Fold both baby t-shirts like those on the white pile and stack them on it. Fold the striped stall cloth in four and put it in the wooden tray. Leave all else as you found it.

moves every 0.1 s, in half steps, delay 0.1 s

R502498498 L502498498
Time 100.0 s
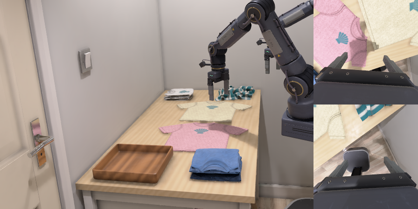C517 R650613741500600500570500571110e714517714 L564623670500600500570500571110e598521614

B501498504
B504492515
B507483530
B510476544
B514470555
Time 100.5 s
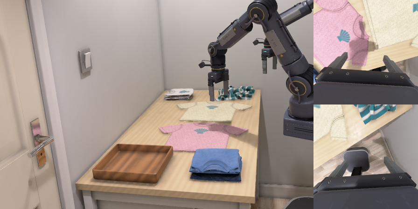C517 R645612743500600500565500576110e712517719 L564623667500600500565500576110e601521614

R502500500 B516466563
B518462569
B519461572
B519462572
B517465566
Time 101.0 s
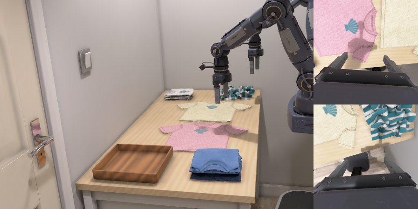C517 R625613751500600500544500590110e696517743 L566623657500600500544500590110e614521614

B514470556
B511475546
B508482532
B504490518
L500500498
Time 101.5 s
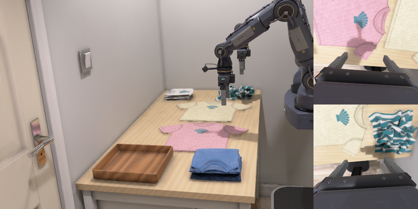C517 R610613753500600500528500596110e680517759 L568623650500600500528500596110e624521617

hold
hold
hold
hold
hold
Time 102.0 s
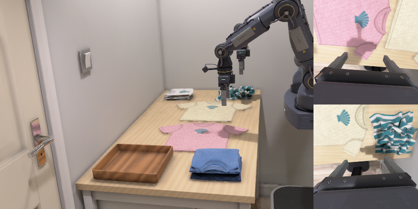C517 R610613753500600500528500596110e679517760 L568623650500600500528500596110e625521617

hold
R500498500500496500500 L502498504500504500500
R496500500500492500493 L502498508500508500493
R492500498500486500500 L500500514500512500500
R488500498500480500487 L500500522500518500487
R484502498500476500500 L500502528500526500500
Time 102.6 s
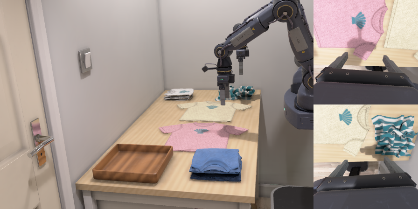C517 R609613752500600500520500598106e678517760 L568623652501600500535500594100e624521617

R482506500500472500492 L498502530500530502494
R480508500500468502500 L498504530500530502500
R482510498500470502494 L500506530500530500494
R482512498500470500500 L500508530500530500500
R482514498500470500494 L500508528500530500494
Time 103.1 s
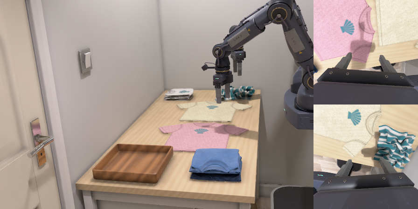C517 R603615752500600500492500600085e672519761 L567625661500600500559500580085e620523620

R484514498500470500500 L500508526502530500500
R486516498500470500496 L500510526502530500495
R486518500500472502500 L498512524500528500500
R486522500500472502495 L500514526500530500496
R486522500500472500500 L500514524500530502500
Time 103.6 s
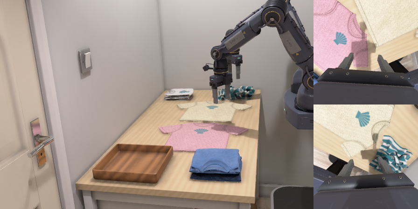C517 R598620752500600500465500594070e666521763 L567628668500600500580500561070e615526623

R488522498500470500496 L500514522500530502496
R488522500500472500500 L500514520500530500500
R488526500500472500496 L502518520500530500496
R488526500500472502500 L500518518500530500500
R490526500500472502497 L500518518500530500497
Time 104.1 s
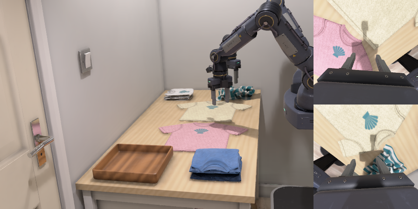C517 R594627752500600500441501580062e659525765 L567633674500600500594500535062e611529626

R492528500500472500500 L502518518500530500500
R490528502500472500497 L502520518502530500497
R492528502500472500500 L500520516502528500500
R492530500500472502500 L500522516500530500500
R492532500500474502500 L500524514500530502500
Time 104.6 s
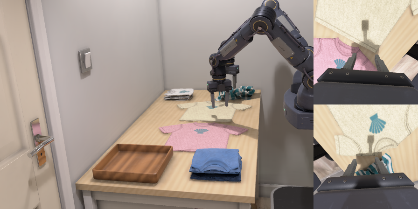C517 R592635753500600500421501562056e653529768 L566638679501600500600499507056e606533628

R494534502500472500496 L502526512500530502495
R494542502500472500500 L502532512500530500500
R496548502500474500500 L500538512500530500500
R496546500500478502500 L500538508500526500500
R496538500500482502500 L502532506500520500500
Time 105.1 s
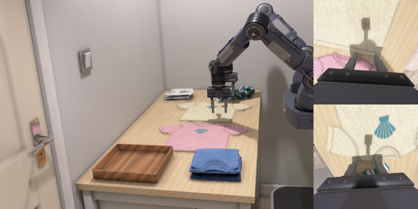C517 R589647753500600499408501539052e647536771 L566648683500600500598500479051e600538631

R500526500500486500500 L502524504500516500500
R500516500502492500500 L502514502500510500500
R500506500 L502504500
hold
hold
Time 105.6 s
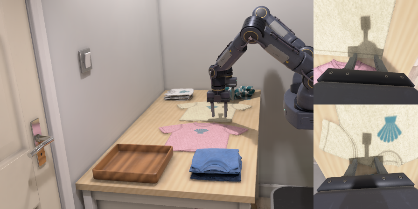C517 R589652753500600500405500531052e643540771 L566652683501600500595499469051e597542633

hold
hold
L502498498
R504498498
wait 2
R500498500
hold
R502502500 L502502500
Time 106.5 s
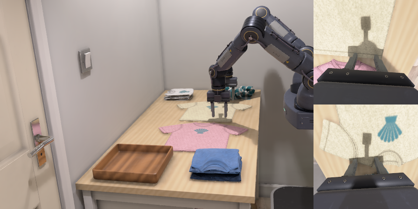C517 R589652753500600500405500531052e643539771 L566652683500600500595500469051e597542633

R502506500 L500506500502500502500
R502512500 L498512500
R502514498 L498516500
R502512498498498500500 L498514500
R502508500 L500508500
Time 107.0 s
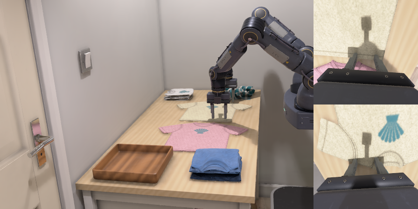C517 R589655753500600500405500531052e642541771 L566655683500600501595500469051e596543633

R502504500
L502500500
hold
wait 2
R502500500 L502500500
R502502500 L502502500
